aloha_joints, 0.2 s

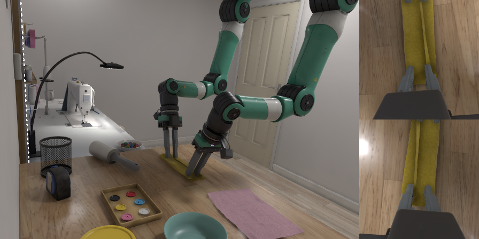R joints -5 5 88 -158 87 95, 314 -79 19, 8 39 -92, 100 -1 8, 19. L joints -7 7 86 -158 86 96, 322 66 19, 7 -39 -92, -100 1 -8, 19. Torso joints 555. Base. Camera 759 642 352, -53 -82 -23, -85 52 9
[-0.128, 0.127, 1.494, -2.754, 1.501, 1.669, 0.24, -0.090, 0.088, 1.541, -2.752, 1.511, 1.653, 0.24, 0.555, 0.000, 0.000, 0.000]

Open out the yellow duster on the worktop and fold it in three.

[-0.112, 0.142, 1.553, -2.744, 1.603, 1.695, 0.38, -0.071, 0.106, 1.598, -2.741, 1.614, 1.677, 0.38, 0.555, 0.000, 0.000, 0.000]
